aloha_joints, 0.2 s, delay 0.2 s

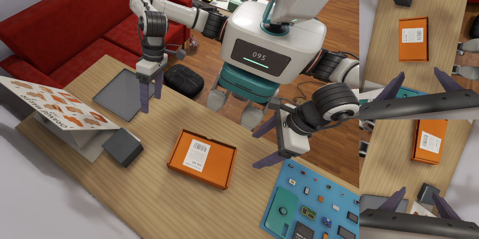R joints 124 57 -98 107 100 -87 -50, 494 -257 211, 37 7 -93, 91 17 38, 90. L joints 128 41 -105 104 116 -81 -12, 455 140 197, 17 -16 -97, -94 -32 -11, 100. Torso joints 205. Base. Camera 741 20 735, -40 -25 -88, -53 85 0
[2.228, 0.720, -1.824, 1.814, 2.019, -1.422, -0.207, 0.78, 2.162, 0.996, -1.711, 1.872, 1.737, -1.520, -0.877, 0.71, 0.205, 0.000, 0.000, 0.000]

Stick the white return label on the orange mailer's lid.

[2.310, 0.831, -1.830, 1.908, 2.010, -1.506, -0.186, 0.78, 2.162, 0.996, -1.712, 1.874, 1.735, -1.520, -0.875, 0.71, 0.205, 0.000, 0.000, 0.000]
